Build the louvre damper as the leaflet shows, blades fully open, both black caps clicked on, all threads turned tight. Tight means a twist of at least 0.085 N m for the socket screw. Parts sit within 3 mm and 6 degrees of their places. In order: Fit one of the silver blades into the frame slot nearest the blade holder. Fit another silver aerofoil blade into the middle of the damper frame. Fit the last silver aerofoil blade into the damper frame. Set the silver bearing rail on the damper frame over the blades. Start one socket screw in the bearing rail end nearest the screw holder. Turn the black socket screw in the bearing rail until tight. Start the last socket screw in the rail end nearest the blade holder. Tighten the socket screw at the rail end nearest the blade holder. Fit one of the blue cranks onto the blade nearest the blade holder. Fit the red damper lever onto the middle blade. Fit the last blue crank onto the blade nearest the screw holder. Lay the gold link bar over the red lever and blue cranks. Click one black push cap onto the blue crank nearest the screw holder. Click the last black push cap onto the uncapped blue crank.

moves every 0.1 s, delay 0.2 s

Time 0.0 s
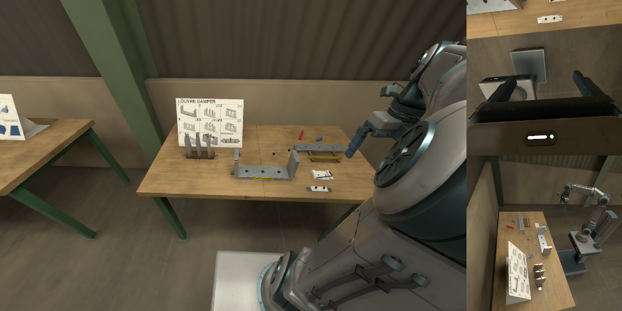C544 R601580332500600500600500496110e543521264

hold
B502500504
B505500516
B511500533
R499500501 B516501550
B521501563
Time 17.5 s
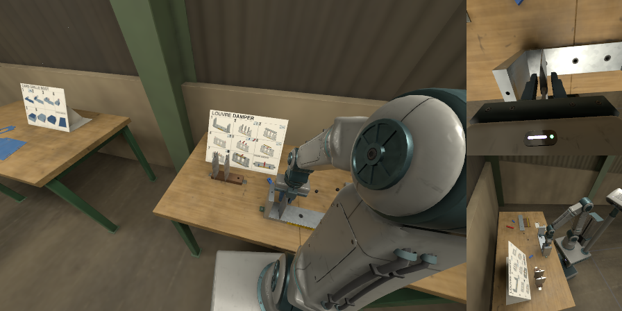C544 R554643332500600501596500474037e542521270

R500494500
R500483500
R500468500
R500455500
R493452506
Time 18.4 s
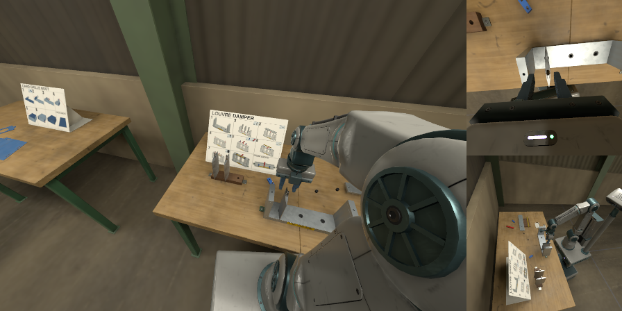C544 R551622335500600501596501474036e537521258

R457495535
R456496535
R457496535
R457497536
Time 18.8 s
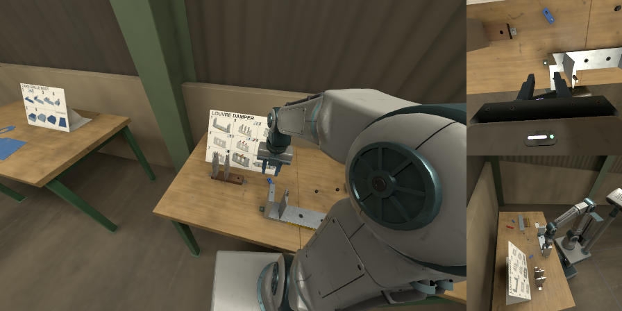C544 R535617348500600500596500474036e539521268

R457497536
R457497535e502510543
R457496535
R458498535
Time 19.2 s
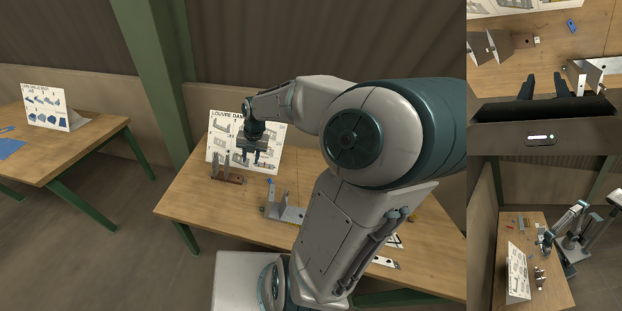C544 R517616363500600500596500474036e540523284

R457501535
R465507528500500500500
R479514517
R492515507
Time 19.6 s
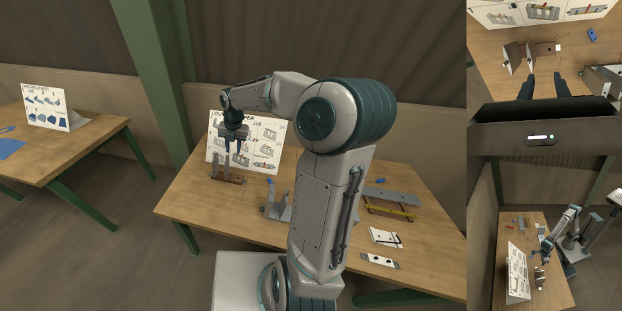C544 R499615377499600500596500474036e538529302

hold
hold
R501500500
hold
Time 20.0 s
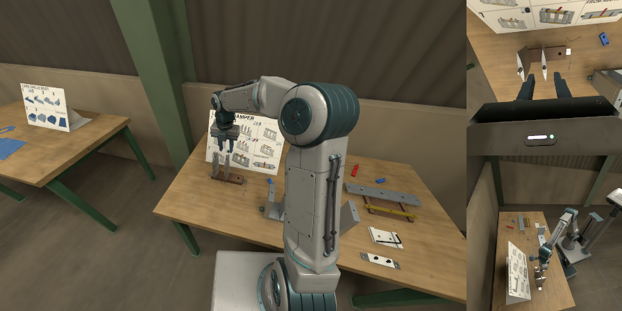C544 R494620381500600500596500474036e536533309

hold
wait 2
R501500500
hold
hold
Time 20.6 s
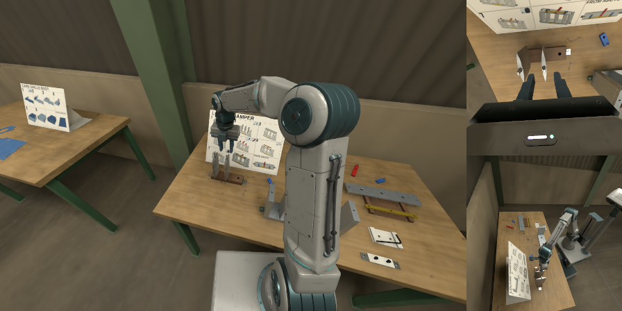C544 R494620382500600500596500474036e536533309

hold
R500509500
R500519500
R500530500
R500535500
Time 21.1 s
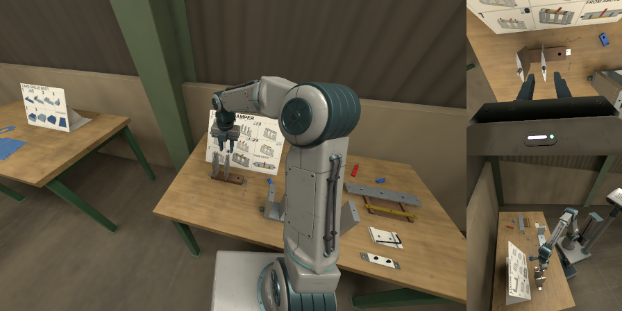C544 R494621382500600500596500474036e536533309

R500538500
R499537500
R500530500
R500520500
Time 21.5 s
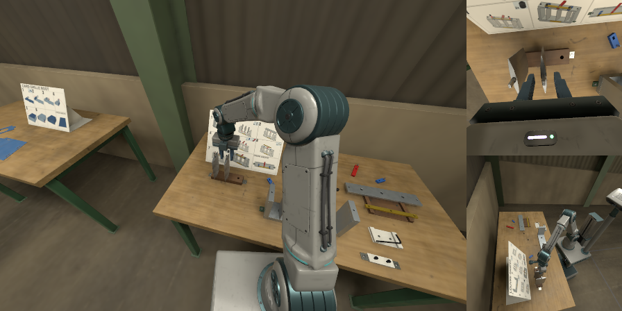C544 R494634382500600500596500474036e535536314

R501510500
hold
R500500500
R500500500500500500464
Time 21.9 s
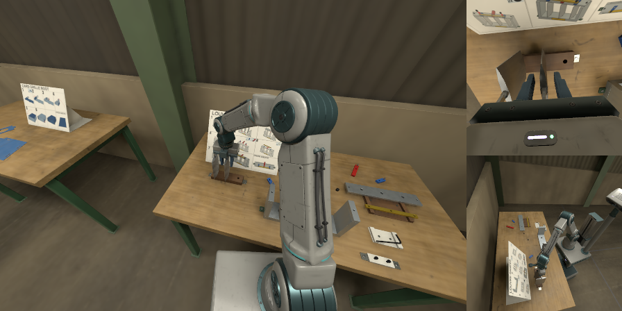C544 R494644381500600500596500474036e534539317

hold
hold
R500499500
hold
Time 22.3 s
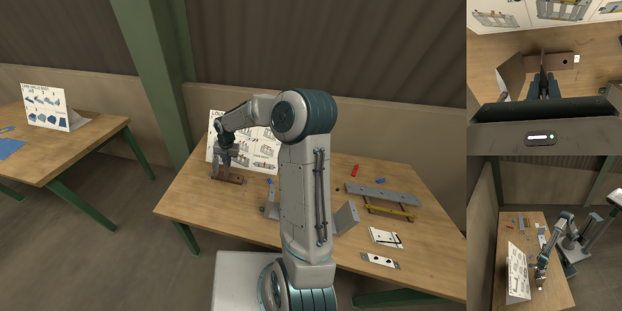C544 R494644381500600500596500474012e534539318

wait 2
R500488500
R500475500
R500459499
R503453499
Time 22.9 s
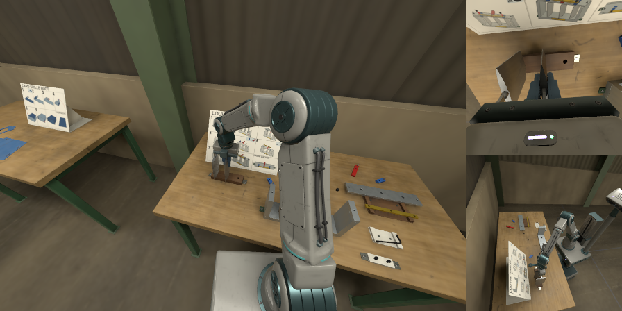C544 R494643381500600500596500474011e535538317

R513456497
R526467493
R540482489e518487476
R549493487
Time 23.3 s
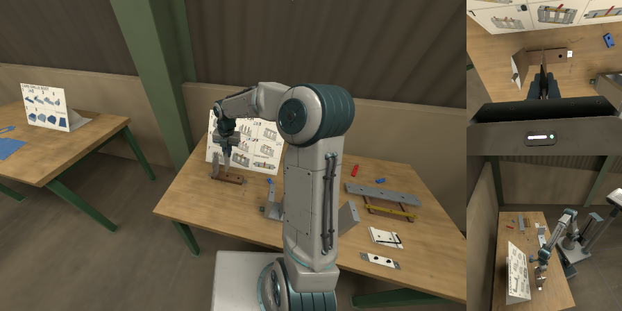C544 R495627381500600500596500474011e536533309

R554500486
R554502485
R554502486
R554503486
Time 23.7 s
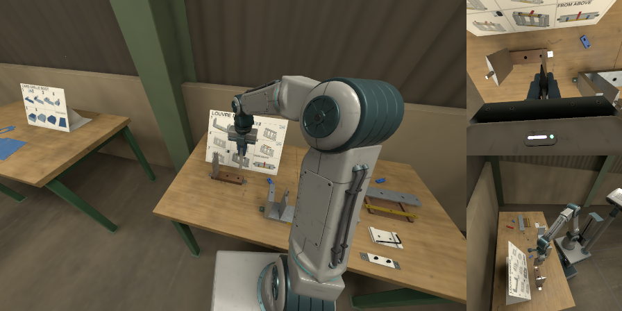C544 R514621376499600500597501474011e543528299

R554503485
R553503484
R553503483
R552504481
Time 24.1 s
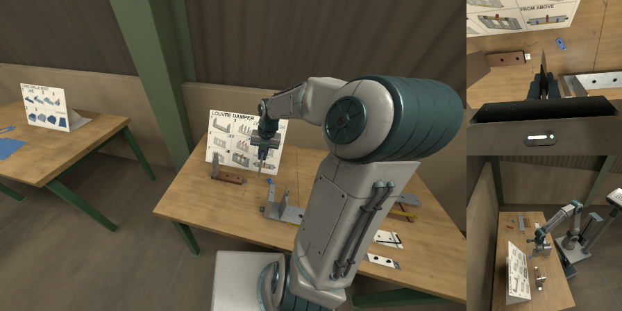C544 R536622371499600500596501474011e547525291

R551505478
R549505474
R545505469
R539506463
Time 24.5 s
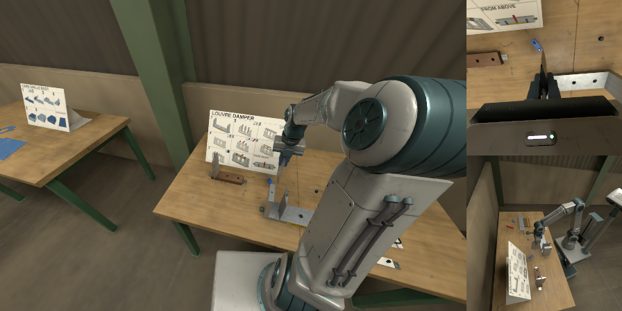C544 R557624363499600500597501474011e549524285

R528507456
R517508451
R508510448
R503512450
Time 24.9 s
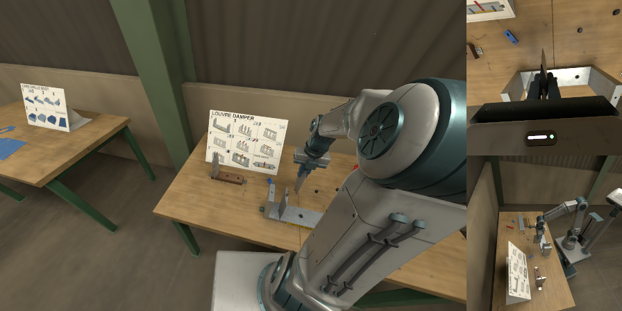C544 R572626351500600501597500474011e548522276

R501515462
R500516477
R500511491
hold
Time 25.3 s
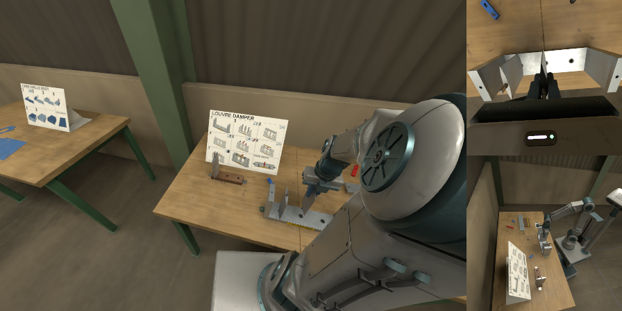C544 R575631329500600501596500474011e541521266

R500500500
hold
hold
R500505500
R500510500
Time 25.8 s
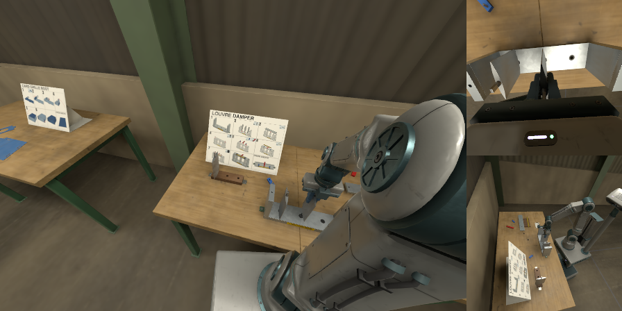C544 R575634327500600500596500474011e541521266

R500510500
R500507500
R500506499
R500506500
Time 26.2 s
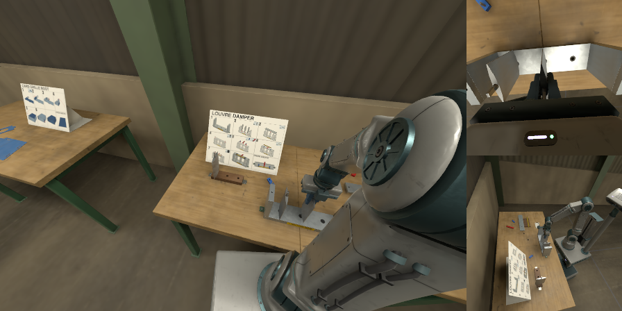C544 R575638327500600500596500474011e543521267

R500507500
R500509500
R500510500
R500509500
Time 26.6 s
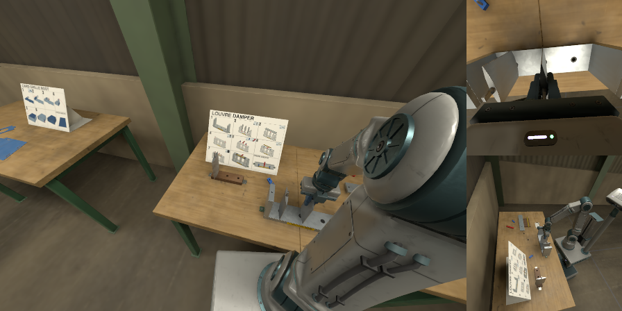C544 R575640327500600500596500474011e544521269

R500505500
hold
hold
hold
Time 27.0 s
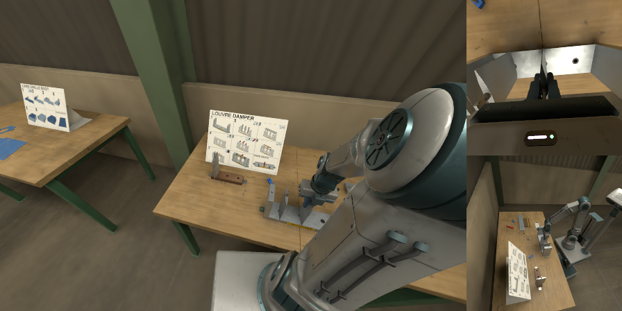C544 R575644327500600500596500474011e546521272

R500501500500500500523
hold
hold
hold
R500498500
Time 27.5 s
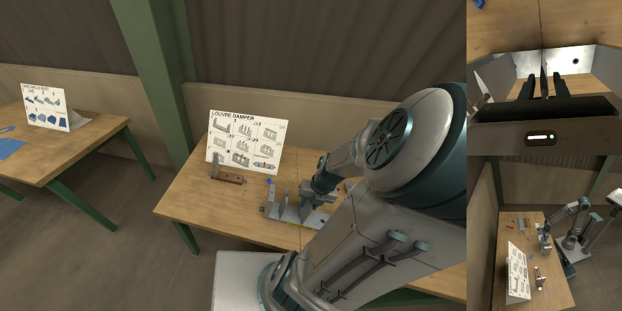C544 R575644327500600500596500474034e546522272

R500488500
R500475500
R500460500
R498451502
R488450507
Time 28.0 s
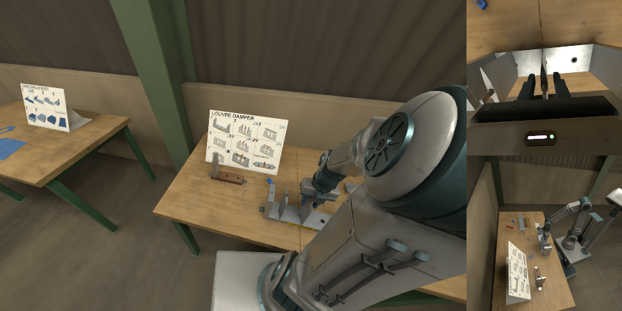C544 R575639327500600500597500474034e544521268

R476456514e480502483
R465467522
R458478527
R453488529
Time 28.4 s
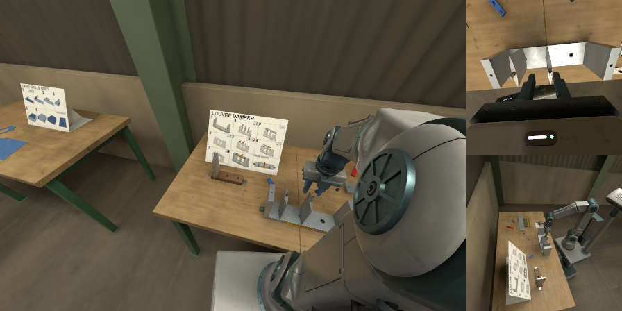C544 R571620330500600501597500474034e535521259

R452494530
R451498530
R451499530
R452500530
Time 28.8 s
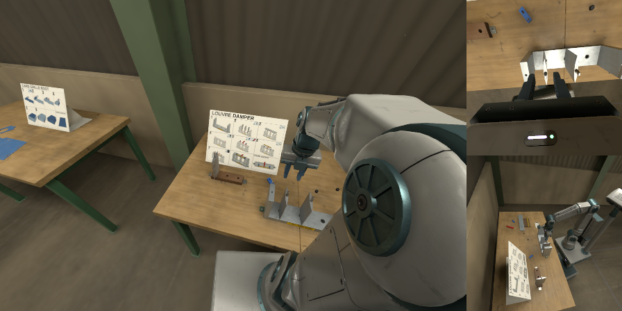C544 R553613341500600500596500474034e535521260

R452501530
R452501530
R451500530
R451500530
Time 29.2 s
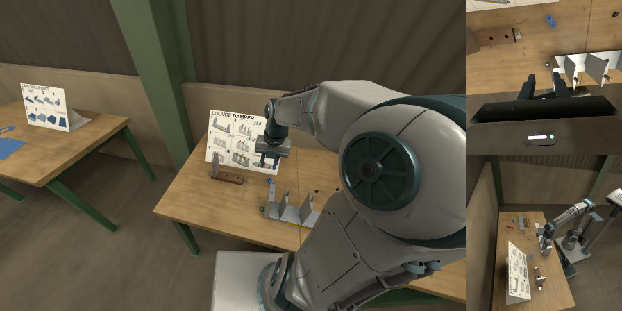C544 R533613353500600500596500474034e540521271

R452501530
R452501530
R452500529
R451501529
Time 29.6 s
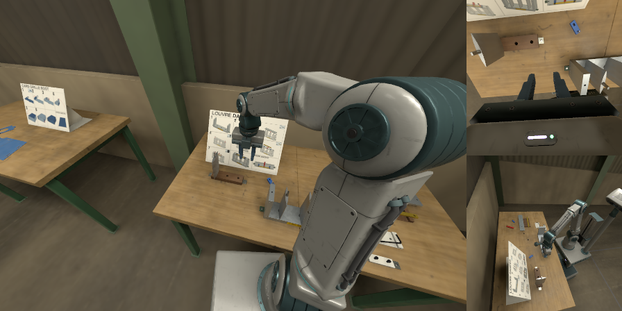C544 R513613365500600500596500474034e543524287

R452502530
R452504530
R455507528
R468513519
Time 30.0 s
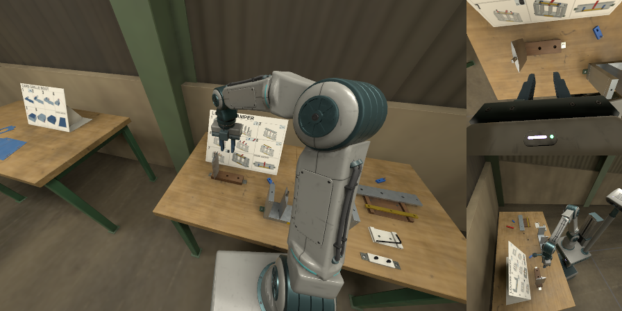C544 R496614375500600499596500474034e540531306

R483516510
R495512503
R499504501
hold
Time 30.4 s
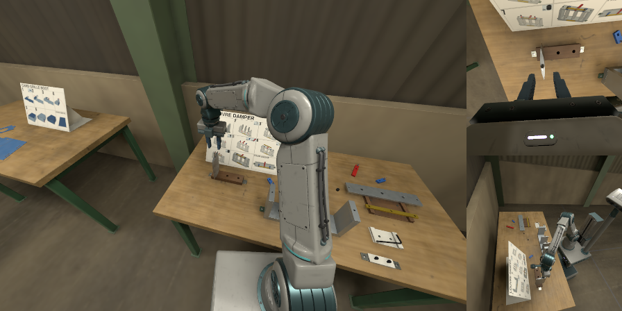C544 R480619385500600499596500474034e533539318

hold
hold
R500509500
R500519500500500501500
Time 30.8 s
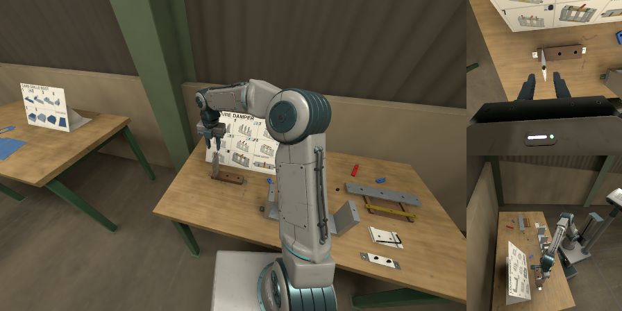C544 R479620385500600500596500474034e533539318

R500530500e503507510
R501535500
R501539500
R500537500
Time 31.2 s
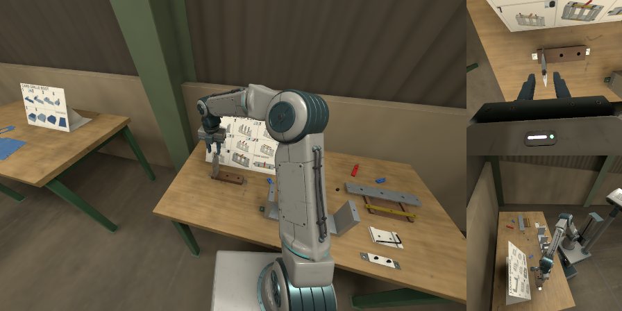C544 R479627385499600500596501474034e533541320

R499529500
R500520500
R500510500
hold
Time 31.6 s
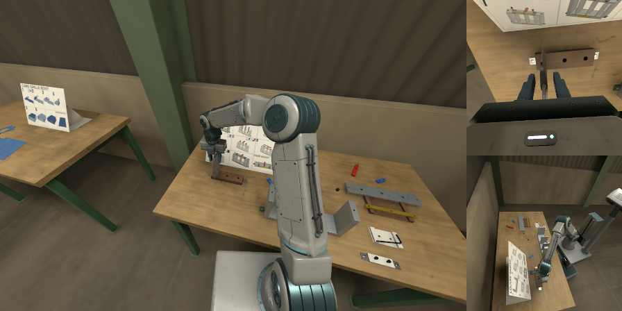C544 R479642385499600500596501474034e533545325

hold
R500500500500500500466
R500500500
hold
